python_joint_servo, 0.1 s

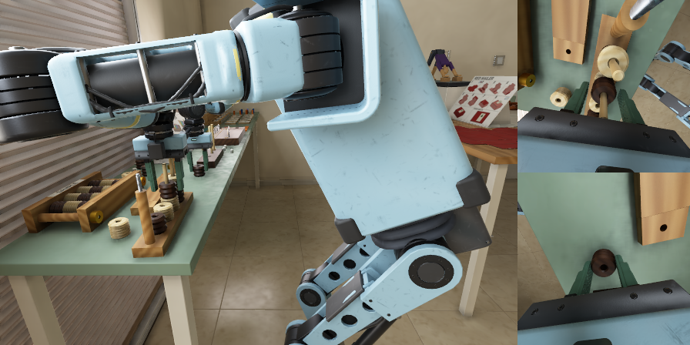R joints 115 38 -105 99 85 -74 -47, 509 -194 810, 0 -1 -100, 95 32 0, 41. L joints 111 35 -93 118 -98 87 12, 416 117 868, 0 0 -100, -95 -31 0, 53. Torso joints 398. Base. Camera -5 670 1109, 30 -90 -32, -95 -30 -5
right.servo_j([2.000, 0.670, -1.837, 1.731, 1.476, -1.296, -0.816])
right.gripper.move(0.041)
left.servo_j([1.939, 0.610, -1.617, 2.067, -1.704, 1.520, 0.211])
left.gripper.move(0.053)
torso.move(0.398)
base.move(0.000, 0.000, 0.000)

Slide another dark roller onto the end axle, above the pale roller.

right.gripper.move(0.029)
left.gripper.move(0.056)
